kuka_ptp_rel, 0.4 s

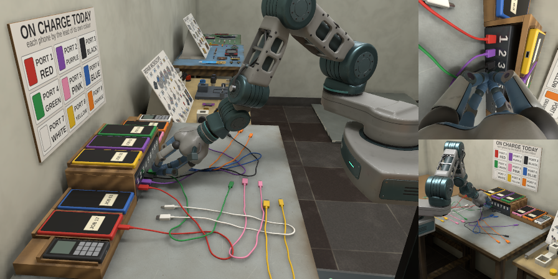R joints 50 -82 49 115 25 -27 77, 668 37 48, 77 4 -64, 48 -69 54, 0, tips 0 -9 159, 12 0 159, 0 8 160, -12 0 158. Torso joints 593. Base. Camera 433 862 530, 11 -90 -42, -99 -12 0

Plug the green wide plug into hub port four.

PTP_REL {A1 -0.30, A2 0.42, A3 0.26, A4 -0.57, A5 0.09, A6 0.30, A7 -0.21}
SET_index({index_x 2.0, index_y 0.0, index_z -0.1})
SET_middle({middle_x 0.0, middle_y 1.4, middle_z 0.3})
